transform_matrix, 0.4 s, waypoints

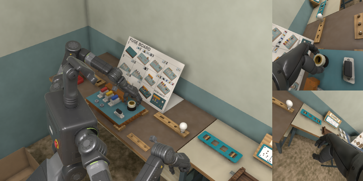R 360 -416 171, 0 0 -100, 100 0 0, 28, tips 15 25 125, 24 68 125, 7 68 125, -10 41 66, -21 39 59. L 445 182 81, -1 0 -100, -80 61 1, 56, tips 15 -11 125, 23 -82 126, 7 -82 125, -10 -40 66, -22 -40 59. Base. Camera -204 -1044 1272, 38 69 -62, 88 -48 1
right matrix: 0.001 1.000 0.000 0.360 1.000 -0.001 0.003 -0.416 0.003 0.000 -1.000 0.171; gripper: 0.028; thumb: 0.015 0.025 0.125; index: 0.024 0.068 0.125; middle: 0.007 0.068 0.125; ring: -0.010 0.041 0.066; little: -0.021 0.039 0.059
left matrix: -0.606 -0.795 -0.007 0.445 -0.795 0.606 0.004 0.182 0.001 0.008 -1.000 0.081; gripper: 0.056; thumb: 0.015 -0.011 0.125; index: 0.023 -0.082 0.126; middle: 0.007 -0.082 0.125; ring: -0.010 -0.040 0.066; little: -0.022 -0.040 0.059
base: 0.000 0.000 0.000

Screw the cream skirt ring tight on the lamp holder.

right matrix: 0.001 1.000 0.000 0.360 1.000 -0.001 0.004 -0.416 0.004 0.000 -1.000 0.172; index: 0.024 0.068 0.126
left matrix: 0.043 -0.999 -0.004 0.446 -0.999 -0.043 -0.001 0.183 0.000 0.004 -1.000 0.081; thumb: 0.016 -0.011 0.125; little: -0.021 -0.039 0.060
